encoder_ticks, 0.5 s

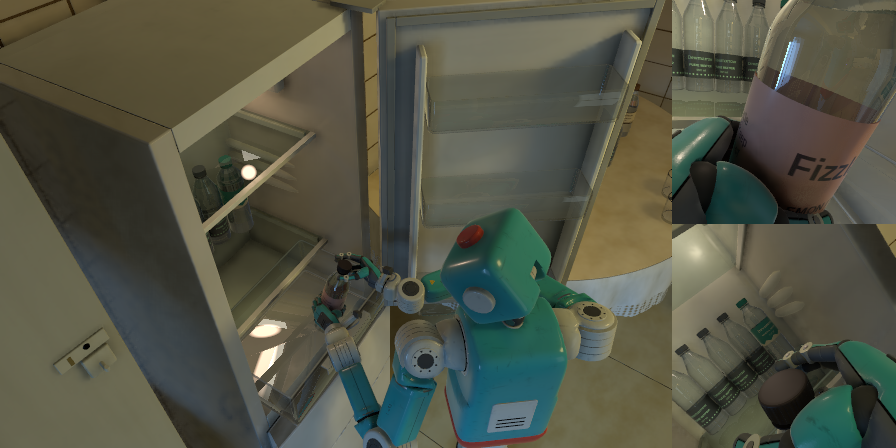R joints 79 -16 -97 86 -21 -51 -169, 282 281 1264, 0 100 8, 100 0 1, 46, tips 10 3 82, 15 58 83, 4 58 83, -6 26 44, -14 26 40. L joints -28 14 35 130 37 -27 53, 291 305 1139, 85 -34 -39, -47 -83 -30, 46, tips 9 -3 82, 13 -61 84, 2 -57 84, -9 -59 81, -19 -60 72. Torso joints 553. Camera -506 291 2143, 73 -1 -69, -8 -99 -7
2942,1860,946,3024,1813,1468,127,46,10,3,82,15,58,83,4,58,83,-6,26,44,-14,26,40,1732,2210,2452,3523,2471,1741,2655,46,9,-3,82,13,-61,84,2,-57,84,-9,-59,81,-19,-60,72,553

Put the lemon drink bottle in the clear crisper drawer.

2947,1876,947,3030,1802,1500,136,47,9,2,81,15,59,83,4,59,83,-7,27,44,-14,26,40,1510,2584,2487,3402,3102,1864,2321,31,13,-48,66,13,-46,84,3,-41,80,-8,-49,80,-18,-56,72,553
